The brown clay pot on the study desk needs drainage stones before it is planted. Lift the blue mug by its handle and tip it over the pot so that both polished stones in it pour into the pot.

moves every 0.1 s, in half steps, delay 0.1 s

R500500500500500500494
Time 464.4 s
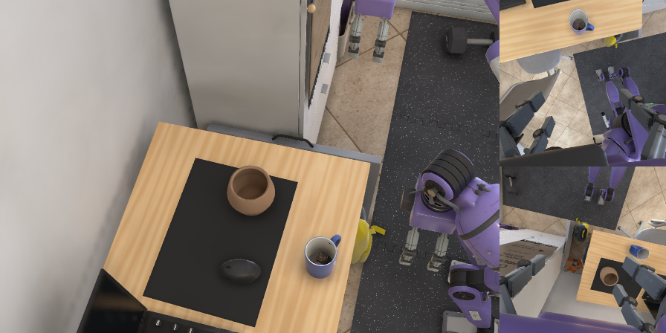C561 R550800501500600500474500403128e611779543 L568817387500600500526500597128e626790338

R499506496497502497500
R499516489491504494482
R497530481486506490500
R496540474481510487471
R496546466475514483500
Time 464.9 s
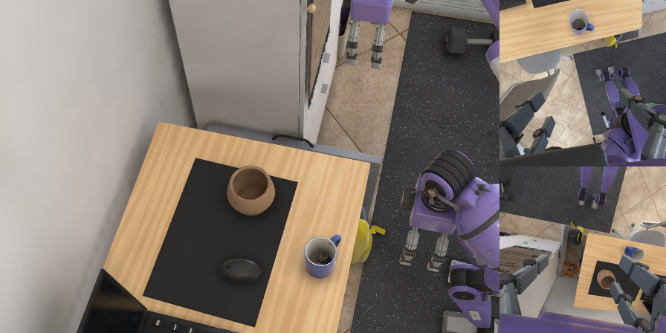C561 R549805498506600492471494405112e609781544 L568817387500600500526500597128e626790338

R499548463473516483485
R500548461474518481500e489528520
R500546459474518479487e489528518
R501546457474520479500e491530520
R501546457476522481489
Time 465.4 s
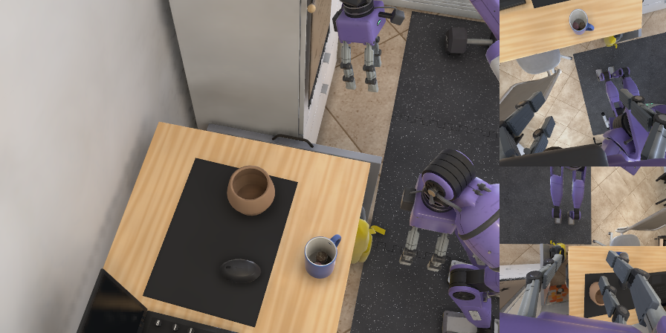C561 R549818487520592467453479414078e605789548 L568817387500600500526500597128e626790338

R500546459476524481500
R500546459476524481490
R500546459478524480500
R500546459480526481491
R500548459482528483500e506524524
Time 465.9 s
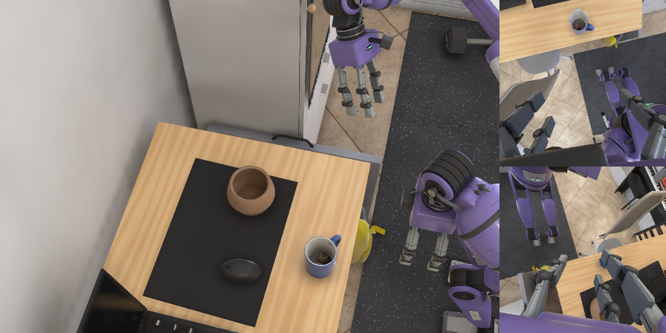C561 R549831475526578444431475433058e603798555 L568817387500600500526500597128e626791338

R500548461481528485493e508524525
R500548461481528485500e506526524
R498548460484530483500
R497548462483532485500
R497550462485532488500
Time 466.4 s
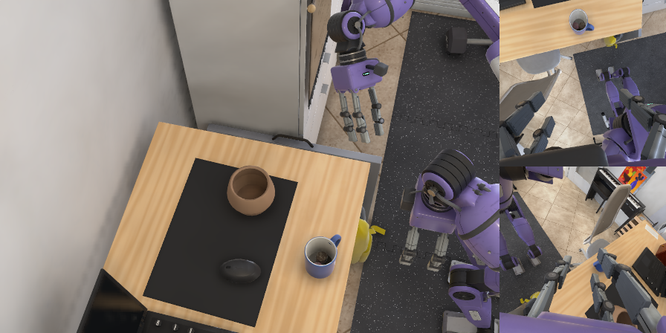C561 R549845464519564426411478459046e604805561 L568817387500600500526500597128e626790338

R497550464485532488500
R497550464486532488497
R497550464486534490497e507514512
R497550464486534490497
R496550466487534493500
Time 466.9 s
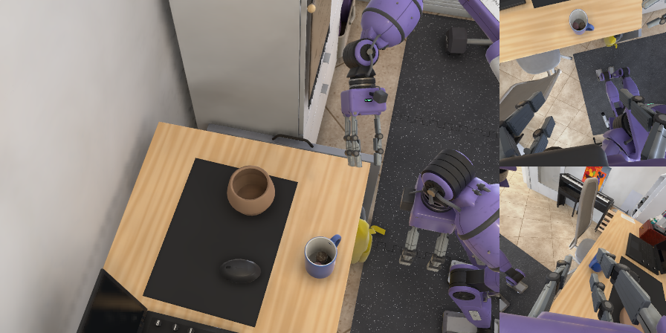C561 R548860452499551414401487494043e605812566 L568817387500600500526500597128e626790338

R494552467489534495500
R494550467489536495500
R494550467489536495500
R496550468488536497500
R495552470488536499500
